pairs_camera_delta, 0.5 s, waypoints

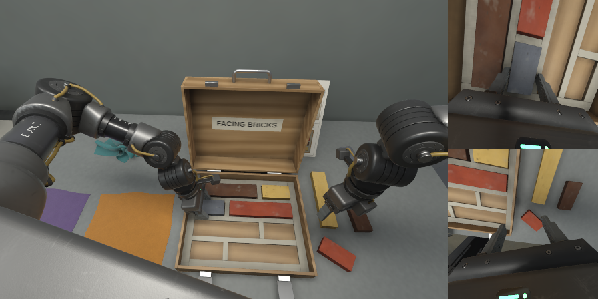R 289 157 546, 0 62 78, 94 -26 21, 74. L -61 192 711, 32 61 73, -7 78 -62, 56. Base. Head 17 52. Camera 707, 0 -62 -78

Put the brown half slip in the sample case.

R: position x=+0 y=+0 z=+0 | L: position x=-18 y=-22 z=-39 rotation rx=-0.9 ry=-1.6 rz=+1.5 | base forward=+0 left=+0 turn_left=+0.0 | head pan=-0.1 tilt=+0.0
